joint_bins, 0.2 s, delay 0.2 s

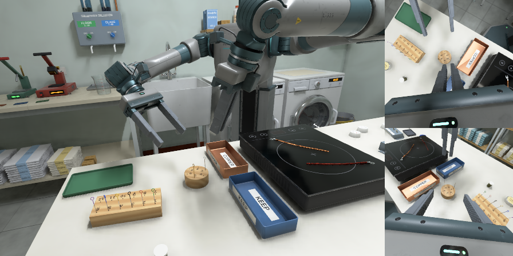R joints 74 18 -69 70 -74 63 -49, 729 76 130, 0 77 -64, 100 0 0, 91. L joints 99 41 -95 79 113 -78 -54, 707 222 178, 1 -36 -93, -100 0 -1, 12. Torso joints 665. Camera 1142 474 382, -74 -56 -38, -59 81 -6

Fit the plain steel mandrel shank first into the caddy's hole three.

128 128 128 128 128 128 128 181 128 128 128 128 128 128 128 24 128
